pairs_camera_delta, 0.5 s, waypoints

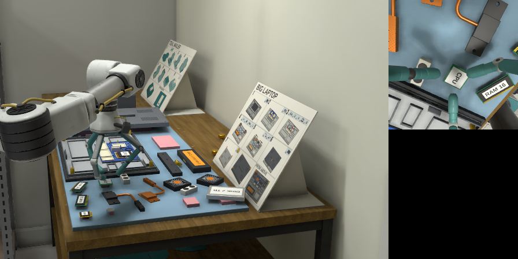R -230 144 1477, -1 96 26, -96 6 -27, 42, tips 0 -27 167, 24 14 167, -23 13 168. Base. Camera 553, 1 -96 -27

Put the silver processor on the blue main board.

position x=+0 y=+16 z=+5 rotation rx=+0.1 ry=+0.0 rz=-0.4 grip=-8 thumb thumb_x=+0 thumb_y=+5 thumb_z=+0 index index_x=-4 index_y=-3 index_z=+0 middle middle_x=+4 middle_y=-2 middle_z=+0 | base forward=+0 left=+0 turn_left=+0.0
